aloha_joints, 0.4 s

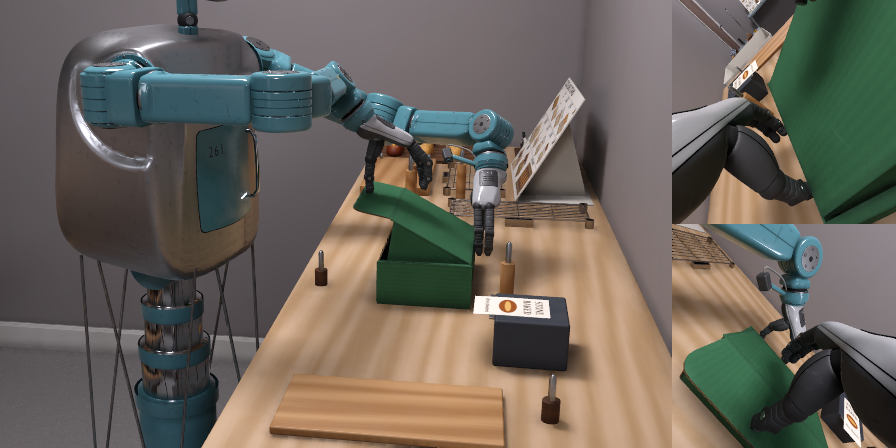R joints 98 5 -93 107 49 -81 85, 439 102 185, 9 3 -100, 92 38 9, 85, tips 15 -3 124, 21 96 125, 4 97 125. L joints 68 27 -55 62 87 -71 -53, 592 159 73, 0 0 -100, -28 96 0, 70, tips 15 -4 124, 21 -89 125, 4 -89 125. Torso joints 317. Base. Camera 958 -1477 593, -36 89 -28, 93 38 0
[1.191, 0.479, -0.952, 1.078, 1.512, -1.246, -0.917, 0.73, 0.015, -0.004, 0.124, 0.021, -0.089, 0.125, 0.004, -0.089, 0.125, 1.718, 0.080, -1.617, 1.873, 0.849, -1.420, 1.478, 0.88, 0.015, -0.003, 0.124, 0.021, 0.096, 0.125, 0.004, 0.097, 0.125, 0.317, 0.000, 0.000, 0.000]

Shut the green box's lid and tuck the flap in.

[1.192, 0.480, -0.951, 1.079, 1.512, -1.247, -0.917, 0.73, 0.016, -0.004, 0.124, 0.021, -0.089, 0.125, 0.004, -0.089, 0.125, 1.739, 0.214, -1.488, 1.916, 1.113, -1.287, 1.144, 0.88, 0.015, -0.003, 0.125, 0.021, 0.096, 0.125, 0.004, 0.097, 0.125, 0.317, 0.000, 0.000, 0.000]
